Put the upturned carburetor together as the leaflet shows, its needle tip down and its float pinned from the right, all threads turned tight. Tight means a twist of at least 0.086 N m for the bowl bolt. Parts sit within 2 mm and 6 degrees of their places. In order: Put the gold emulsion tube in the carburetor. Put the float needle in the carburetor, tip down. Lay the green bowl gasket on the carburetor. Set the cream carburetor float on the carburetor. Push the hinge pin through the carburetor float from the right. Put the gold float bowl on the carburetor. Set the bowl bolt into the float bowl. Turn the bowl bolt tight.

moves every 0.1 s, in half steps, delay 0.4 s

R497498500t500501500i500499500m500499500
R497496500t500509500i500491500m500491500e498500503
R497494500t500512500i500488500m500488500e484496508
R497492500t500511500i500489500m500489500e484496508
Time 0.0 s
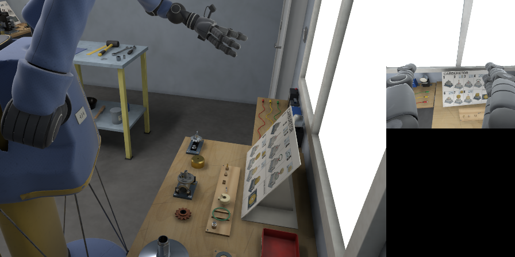C529 R546572547590533471469502405152t500408677i515590678m485590678e441480490

R496494502t500509499i500490499m500490499
Rt500507500i500489500m500489500
Rt500506500i500489500m500489500
Rt500506500i500489500m500489500
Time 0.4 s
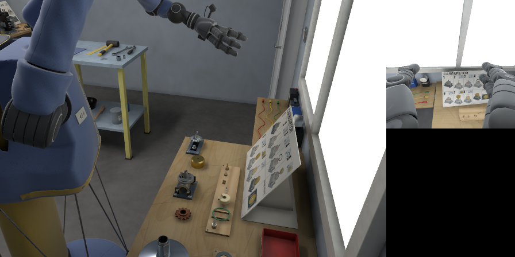C529 R546572546590533471468502405136t500420677i515578679m485578679e438479491

Rt500507500i500489500m500489500
Rt500507500i500489500m500489500
R494494501t500508500i500489500m500489500
Rt500508500i500489500m500489500
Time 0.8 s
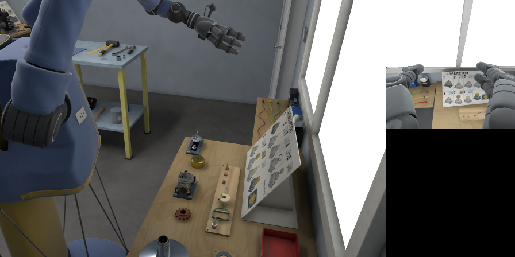C529 R547572547590533471468502405115t500428677i515566678m485566678e438479491

Rt500509500i500488500m500488500
R496498502t500509500i500488500m500488500
Rt500509500i500488500m500488500
Rt500509500i500488500m500488500
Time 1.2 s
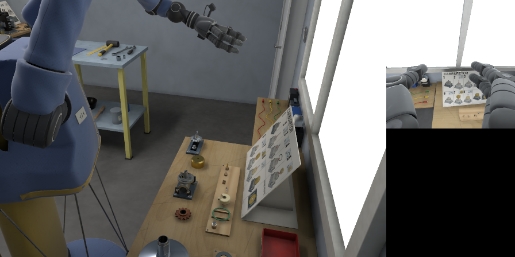C529 R546571547590533471468502405093t500437677i515553678m485553678e438479491

Rt500511500i500488500m500488500 B496501498
Rt500511500i500487500m500487500 B487504493
Rt500512500i500487500m500487500 B476508488
Rt500512500i500487500m500487500 B465512482
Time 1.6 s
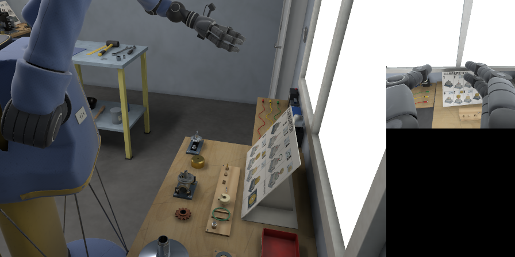C529 R546571547590533471468502405069t500448677i515539678m485539678e438479491

Rt500513500i500493500m500493500 B456515477
Rt500513500i500494500m500494500 B449517474
Rt500513500i500496500m500496500 B443520471
Rt500510499i500498499m500498499 B440521469
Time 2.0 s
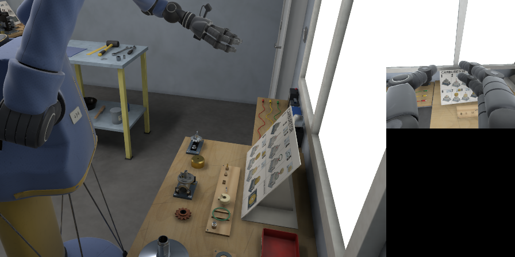C529 R535571541588533467464502407036t500463677i515522679m485522679e426479490

R500500503t500508497i500492497m500492497 B439521469
Rt500505500i500499500m500499500 B441520470
Rt500507498i500495499m500495499 B445519472
Rt500498501i500502501m500502501 B451517475
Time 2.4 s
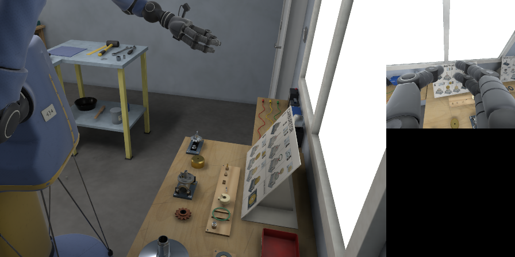C529 R516571534585533460457502410019t500476677i515518678m485518678e401479492

Rt500500501 B459514479
B469510484
B480506490
hold
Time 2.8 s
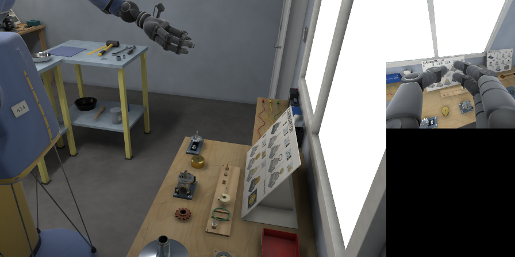C529 R491571527581533452449502414010t500482676i515515677m485515677e377479495

hold
hold
hold
hold
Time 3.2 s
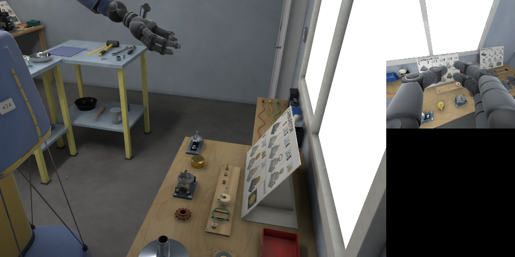C529 R484571526580533450447502415012t500482677i515516678m485516678e367479497

hold
hold
hold
R499498502
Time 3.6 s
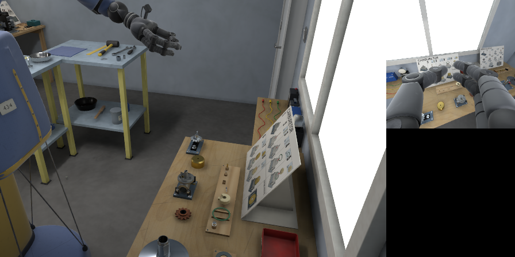C529 R485571526580533450447502415012t500482677i515516678m485516678e366479497

hold
R499500502503500500500
R502504501507502498500
R506506502511502496500
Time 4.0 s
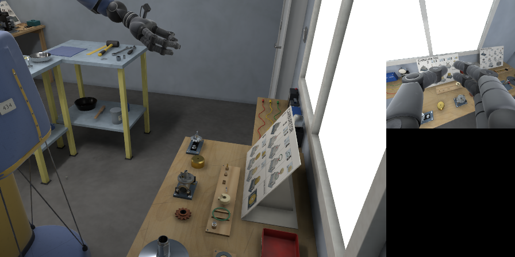C529 R485571526580533450447502415012t500482677i515516678m485516678e367479497

R509508505514502495500
R510510503515504494500
R512514504518504493500
R515518507522506494500
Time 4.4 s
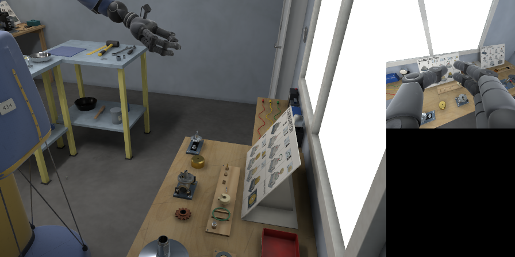C529 R486572526580534451446507416012t500482677i515516678m485516678e368479496

R516520505526506492500e528510484
R519524505529508492500e529510482
R522524504532508492500e534514478
R524526505535510491500e540516475
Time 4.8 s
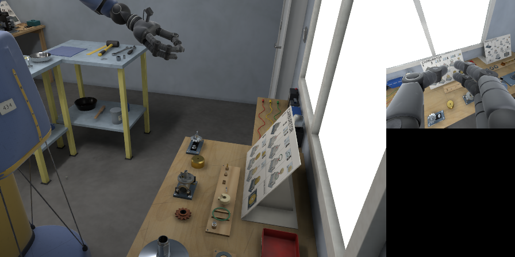C529 R489576527580537453444520420012t500482677i515516678m485516678e373481493

R525530507537512491500e542518475
R528532506539514489500e544520473
R529536505541514489500e546524470
R529538505544516489500e547526468
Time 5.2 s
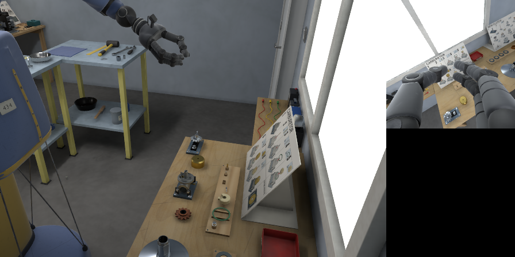C529 R495582528580543457440542432012t500482677i515516678m485516678e379484489

R529538505546518490500e548528467
R530540503546520490500e551530466
R532542504547522491500e551532466
R534546506550522491500e552536465
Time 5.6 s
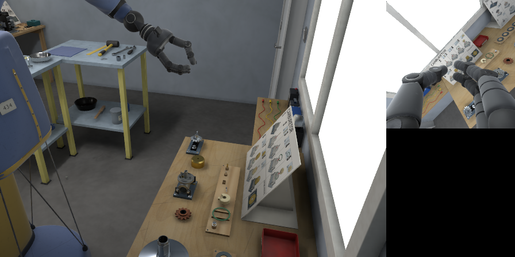C529 R501591529579549462438565456012t500482677i515516678m485516678e389488483

R533548503550524491500e551538463
R533550500550526491500e552540462
R533550500550528491500e552544462
R534550498552530492500e550546461
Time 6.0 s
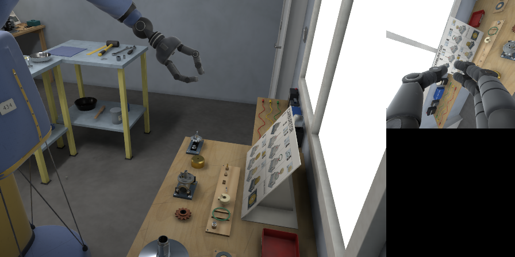C529 R509601530577556469439579493012t500482677i515516678m485516678e399495477

R532554497552532492500e550546461
R531554496552532492500e548548464
R531554496550532493500e546550463
R530554493549534495500e545552461
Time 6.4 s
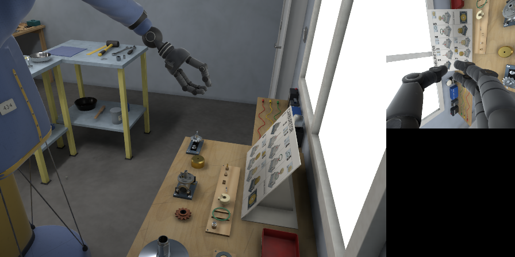C529 R517613529574562475448577537012t500482677i515516678m485516678e409503469

R530556493549536495500e544554463
R528556494548534494500e542554465
R526556492546534495500e540554465
R526556490544536496500e537554465
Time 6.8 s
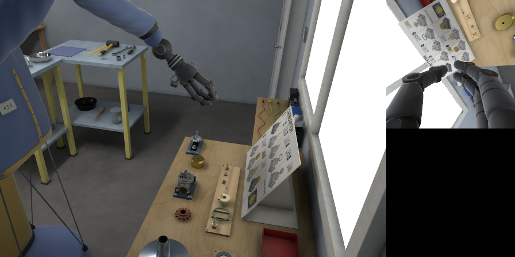C529 R524625528572567481466557575012t500482677i515516678m485516678e419513462

R524556488542536497500e536558467
R521554489542534497500e531554466
R520552487540534498500e529552469
R518550486537532498500e528552471
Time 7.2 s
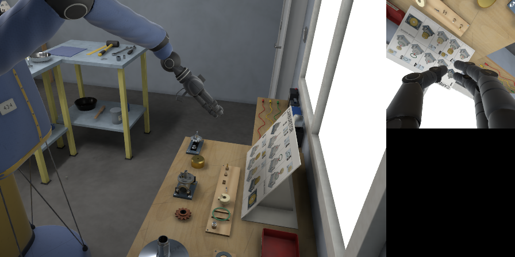C529 R531639526569571485492528596012t500482677i515516678m485516678e427524455

R517550488535532497500e526552472
R514548488532530497500e524550475
R514546488530528498500e520546477
R513542487528526499500e519544479
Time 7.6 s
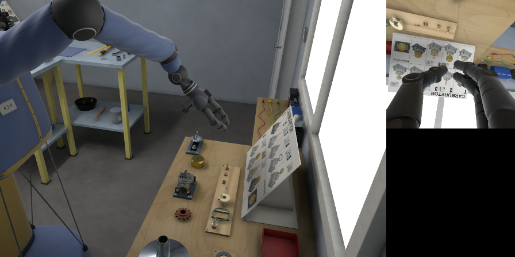C529 R536651523567573489518498598012t500482677i515516678m485516678e433535448

R511538489526526500500e516542479
R509534489523524500500e516540482
R506532492520520500500e513536483
R506528492518518499500e511532483
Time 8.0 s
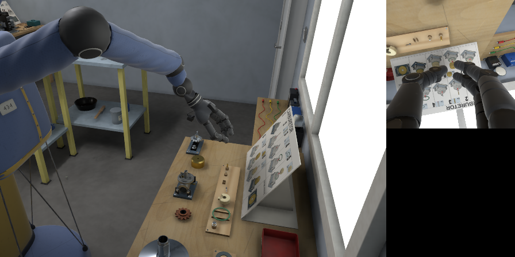C529 R539662520566575492539475589012t500482677i515516678m485516678e437543444

R505526491516516499500e510530487
R503518492513514500500e507524490
R502514497510510500500e508522493
R501510498506508499500
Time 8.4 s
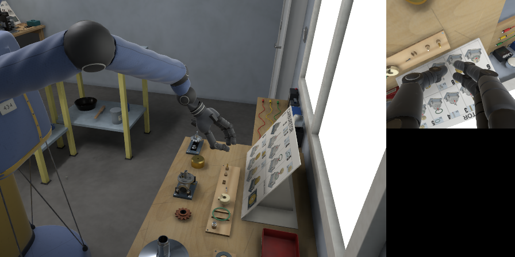C529 R541670517565576493553462576012t500482677i515516678m485516678e439550440

R500506500504504498500
R499502502503502500500
hold
hold
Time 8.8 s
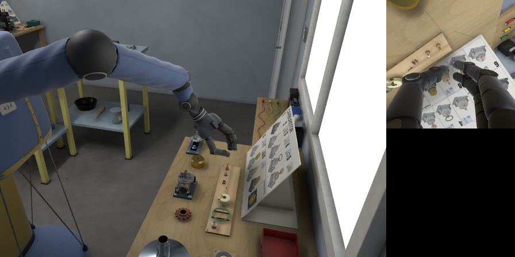C529 R542674515564576493559456567012t500482677i515516678m485516678e440554439

R496520502
R496540502e512530507
R497544500e513530510
R497534500
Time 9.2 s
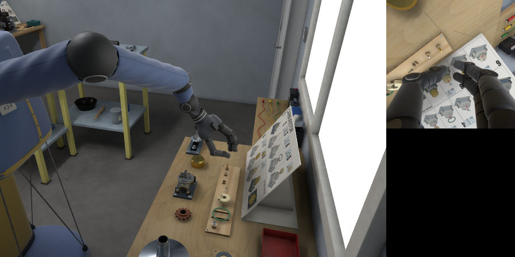C529 R542674515564577494560455567012t500482677i515516678m485516678e440554438

R497528500
R496526502
R496526502
R499520502
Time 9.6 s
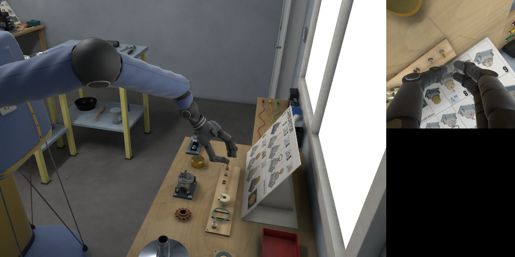C529 R542683515564577494560456567012t500482677i515516678m485516678e442559439

R499510502
R499502502498502499500
hold
R498498503500500500500
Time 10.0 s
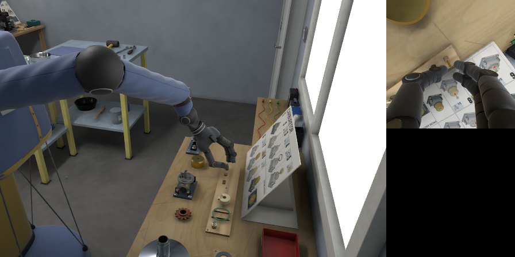C529 R542689515564577494560456567012t500482677i515516678m485516678e444564439

Rt500505500i500497501m500497501
Rt500506500i500496501m500496501
Ri500495500m500495500
Rt500506500i500494500m500494500
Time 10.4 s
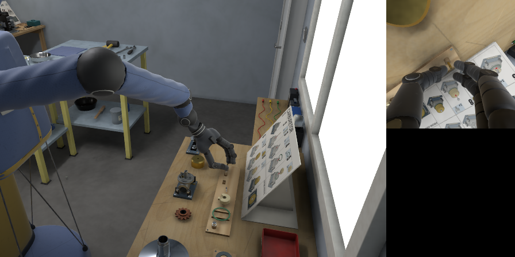C529 R542689515564576493560456567012t500482677i515516678m485516678e444564439

Rt500505500i500494500m500494500
Rt500502499i500498499m500498499
Rt500504498i500496498m500497498
Rt500504497
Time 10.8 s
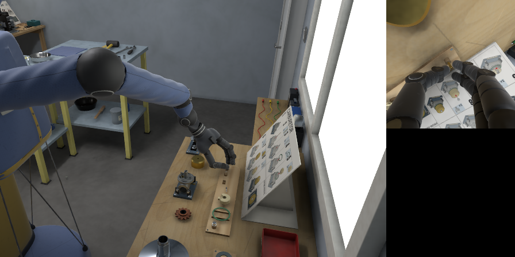C529 R542689515564576493560456567001t500488677i515512678m485512678e444564439

Rt500505498i500495498m500497499
R499496502
R499492502e499496504
R499486502
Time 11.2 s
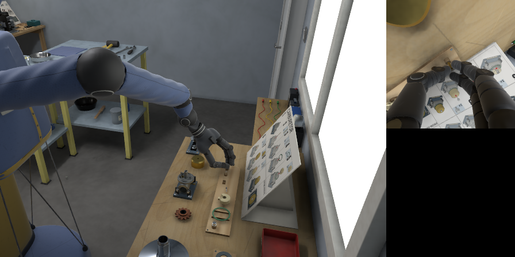C529 R542689515564576493560456567000t500490676i515510678m485508677e444564439

R498482503
R497480500
R496470499
R492456497
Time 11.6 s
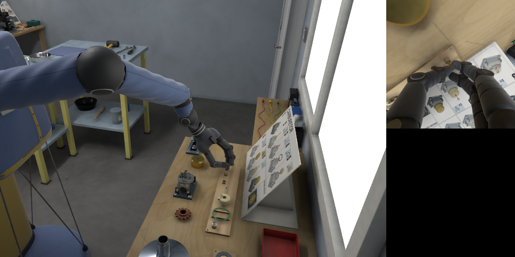C529 R542688515564576493560456567000t500491676i515510678m485506677e444563440

R483436492e483462482
R473420486e475448476
R458416475e471446462
R445424463e466448449
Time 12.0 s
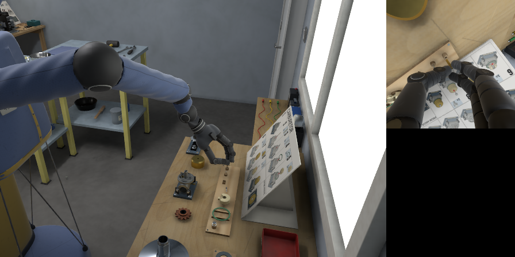C529 R541682514564576493560455566000t500491676i515510678m485506677e442559438

R433448453e465456440
R420472446e464468435
R414486441e464476432
R414490441e464480435
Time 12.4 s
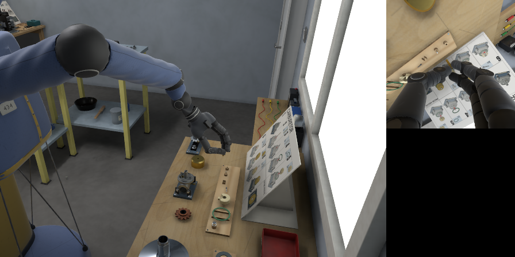C529 R532665509565576493560455567000t500491676i515510678m485506677e435546429

R420498446e468486440
R429502451e473494446
R442512461e482502458
R455518470
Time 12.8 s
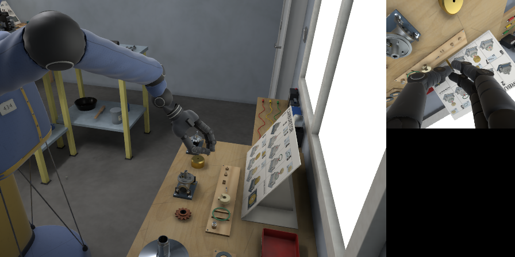C529 R515661496565576494559455567000t500491676i515510678m485506677e427539415

R464522478
R474520485
R483514492
hold
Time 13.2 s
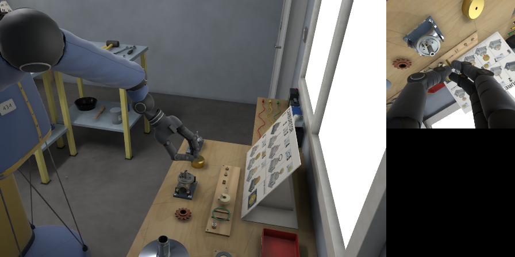C529 R502663487565576494560455567000t500491676i515510678m485506677e422538405

hold
hold
hold
R499502502504500501500
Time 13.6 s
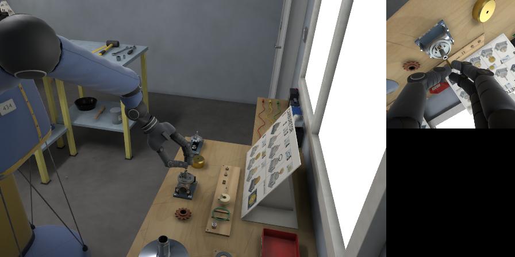C529 R498667484564576493560455566000t500491676i515510678m485506677e421539403

R498508499510500500500
R498510499
R499508502
R499508504
R498508503
R497508500e502508497
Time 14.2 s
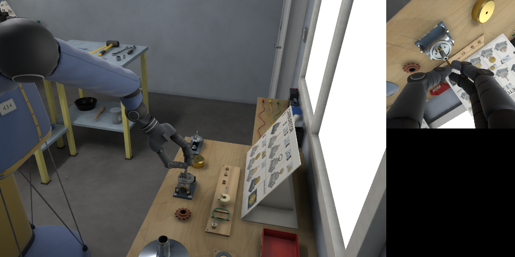C529 R498668484564577496560453564000t500491676i515510678m485506677e421542399

R497508500
hold
hold
hold
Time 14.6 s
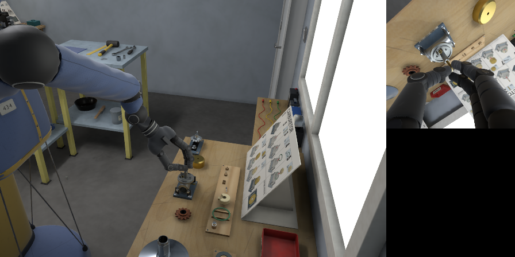C529 R498671484564577497560453564000t500491676i515510678m485506677e422543399

Rt500501500i500497499
Rt500500501i500499500m500499500
Rt500499500i500502500m500502500
Rt500498499i500503500m500504500
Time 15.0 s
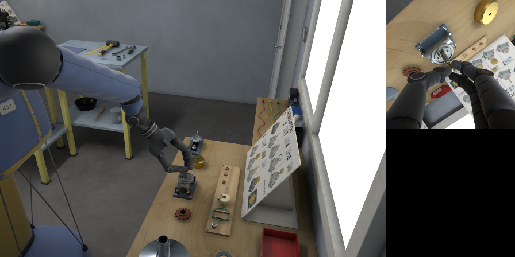C529 R498672484564577497560453564000t500491676i515510678m485506677e422544399

Rt500496499i500504500m500505500
Rt500492500i500507500m500508501
Ri500504500m500507501
Rm500506501
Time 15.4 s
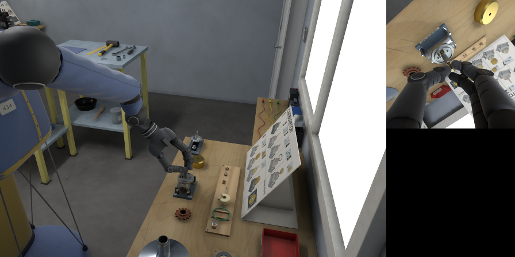C529 R498672484564577497560453564000t500490677i515511679m485506677e422544399

hold
hold
R504488505
R510472510
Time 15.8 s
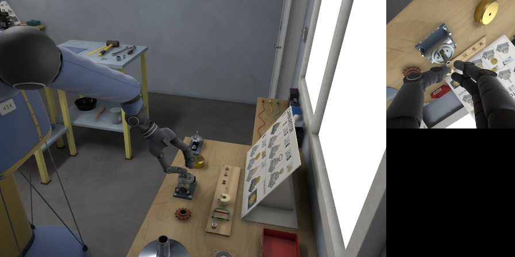C529 R498672484564577497560453564010t500482676i515517678m485514678e422544399

R528466519
R557476534498500499500e517498533
R579494545497500500500e534512554
R588512550497500500500e544528561
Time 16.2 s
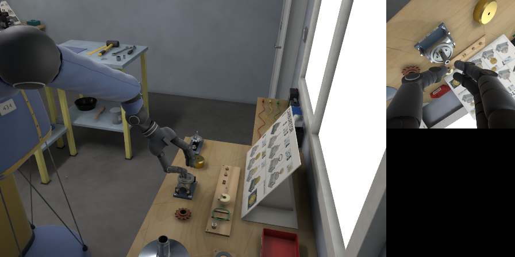C529 R500669484564577497560453564012t500482677i515517678m485517678e421542400

R589524551497500498500e547538564
R591528549497500498500e546544565
R582538548497500498500e544550561
R570548541e542556557
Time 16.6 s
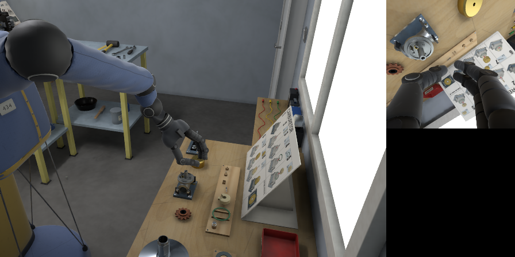C529 R516668493563577495561454565012t500482677i515517678m485517678e428544411

R552554530e534554544
R536552522
R519534512498498499500
R504516505
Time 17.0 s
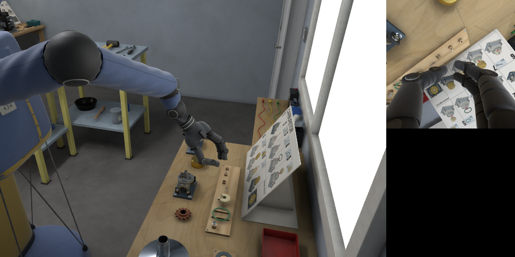C529 R536679503564577493561456566012t500482677i515517678m485517678e437553425

R498502503
hold
hold
R499498502
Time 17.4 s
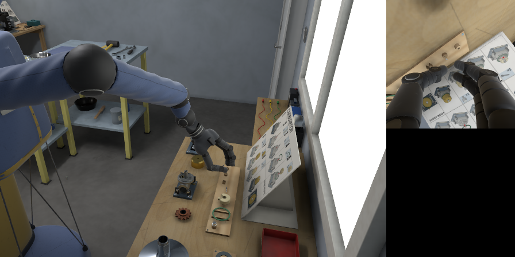C529 R539685505564577493560456567012t500482677i515517678m485517678e441560430

hold
R499498502
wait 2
R499512502
R499526502
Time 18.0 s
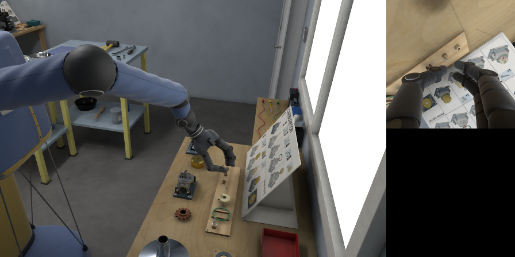C529 R539685505564576493560456567012t500482677i515517678m485517678e441560430

R499530502
R500520503e507518508
R499508502
hold
hold
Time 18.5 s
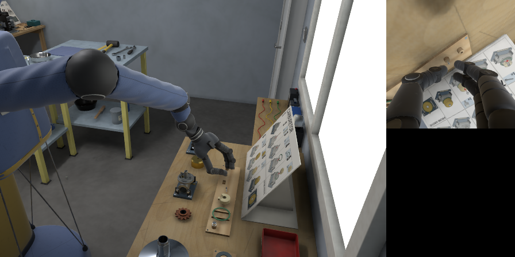C529 R539690505564577493560456567012t500482677i515517678m485517678e442564430

hold
Rt500504500i500494499m500495500
hold
Ri500495500
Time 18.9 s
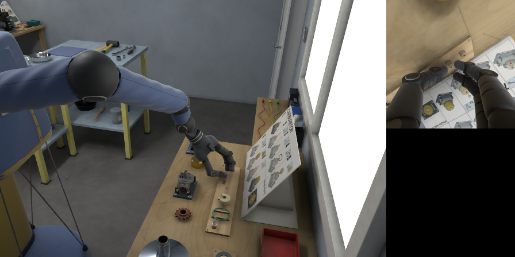C529 R539692505564576493560456567012t500482676i515517678m485517678e442564431

Rt500504500i500496500m500495500
Rt500504500i500496500m500495500
Rt500504500i500495500m500495500
Rt500504500
Rt500501499i500499499m500499499
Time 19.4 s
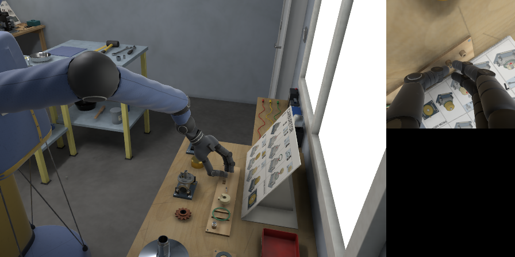C529 R540692505564576493560456567001t500487676i515511678m485511678e442564431

hold
hold
Rt500502500i500497500m500499500
R499494502i500497500
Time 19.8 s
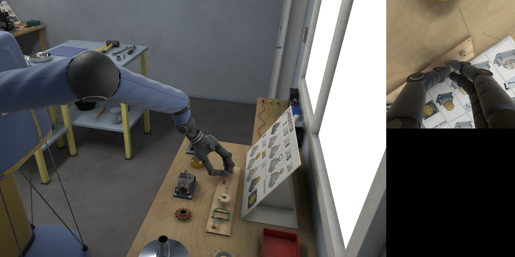C529 R540692505564576493560456567000t500490676i515509678m485507678e442564431

R499490502
R498482503
R498476503
R493464500
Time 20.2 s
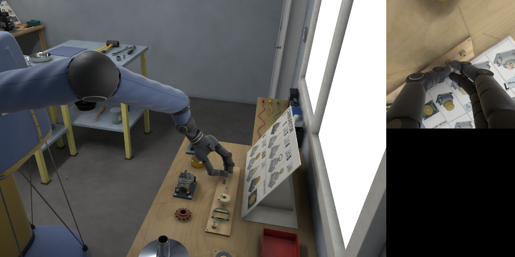C529 R540691505564576493560456567000t500490676i515509678m485507677e442564431

R486448495e489470491
R473432489e481454483
R458422485e472448471
R440428476500502500500e468450460
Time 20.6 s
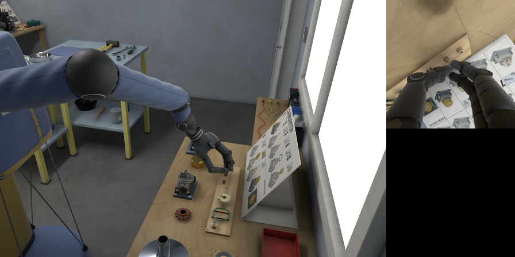C529 R539687505564576493560456567000t500490677i515508678m485506677e441561429

R423446469e467458452
R414466461e466466446
R408486459e467476447
R408494459e471482452
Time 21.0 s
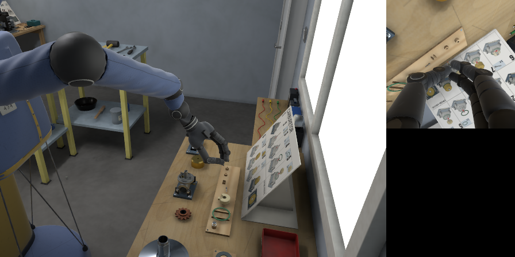C529 R530672501565576493560455566000t500490677i515508678m485506677e435549423

R417500464e475486458
R428506470e481494465
R443514476e490504474
R455520483e496510479
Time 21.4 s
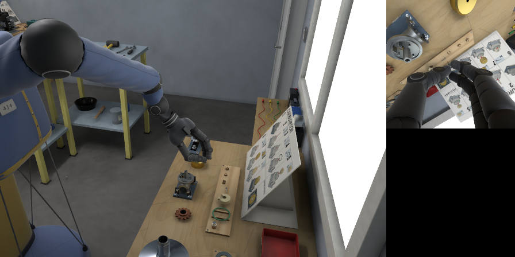C529 R511667492565576493560455566000t500490677i515508678m485506677e427542412

R465522486e499514484
R478518493e503512490
R488508499
hold
